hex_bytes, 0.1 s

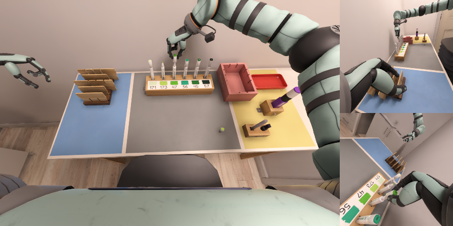R 20 371 435, -3 100 1, -100 -3 -2, 4, tips 14 27 104, 14 49 105, 5 38 52. L -437 347 284, 36 82 -44, -76 -1 -64, 15, tips 13 -20 104, 13 -59 105, 6 -36 62. Base. Head 0 57. Camera 553, 0 90 43, 100 0 0

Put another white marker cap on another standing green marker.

7FE800851800800800FE4800800800800800800800800800800800800800800800CE5800800800800800800800800800800800800800800
